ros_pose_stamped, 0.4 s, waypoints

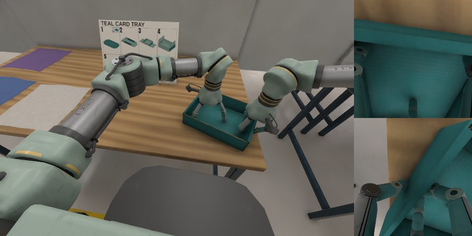R 484 -203 825, 1 2 -100, 36 93 2, 18, tips 0 -18 145, 8 16 141, -5 16 141. L 543 -34 814, 0 0 -100, 96 28 0, 142, tips 0 82 146, 71 -41 147, -71 -41 147. Base. Head 10 48. Camera 102 14 1273, 65 12 -75, 18 -98 0
right_pose: {position: {x: 0.4838, y: -0.2034, z: 0.8254}, orientation: {x: 0.185, y: 0.983, z: 0.012, w: 0.004}}
right_gripper: {position: 0.0184}
right_thumb: {thumb_x: 0.0000, thumb_y: -0.0177, thumb_z: 0.1451}
right_index: {index_x: 0.0075, index_y: 0.0158, index_z: 0.1408}
right_middle: {middle_x: -0.0051, middle_y: 0.0156, middle_z: 0.1407}
left_pose: {position: {x: 0.5434, y: -0.0343, z: 0.8145}, orientation: {x: -0.602, y: -0.799, z: 0.000, w: 0.001}}
left_gripper: {position: 0.1421}
left_thumb: {thumb_x: 0.0000, thumb_y: 0.0822, thumb_z: 0.1462}
left_index: {index_x: 0.0706, index_y: -0.0413, index_z: 0.1470}
left_middle: {middle_x: -0.0712, middle_y: -0.0411, middle_z: 0.1465}
base: {forward: 0.0000, left: 0.0000, turn_left: 0.000}
head: {pan: 0.182, tilt: 0.844}

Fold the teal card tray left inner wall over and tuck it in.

right_pose: {position: {x: 0.4813, y: -0.2120, z: 0.8234}, orientation: {x: 0.189, y: 0.981, z: 0.035, w: 0.005}}
right_gripper: {position: 0.0077}
right_thumb: {thumb_x: 0.0000, thumb_y: 0.0098, thumb_z: 0.1303}
right_index: {index_x: -0.0091, index_y: -0.0050, index_z: 0.1269}
right_middle: {middle_x: 0.0138, middle_y: -0.0073, middle_z: 0.1242}
left_pose: {position: {x: 0.5431, y: -0.0337, z: 0.8047}, orientation: {x: -0.601, y: -0.799, z: 0.002, w: 0.000}}
left_gripper: {position: 0.1337}
left_thumb: {thumb_x: 0.0000, thumb_y: 0.0801, thumb_z: 0.1469}
left_index: {index_x: 0.0649, index_y: -0.0383, index_z: 0.1486}
left_middle: {middle_x: -0.0669, middle_y: -0.0390, middle_z: 0.1488}
base: {forward: 0.0000, left: -0.0001, turn_left: 0.000}
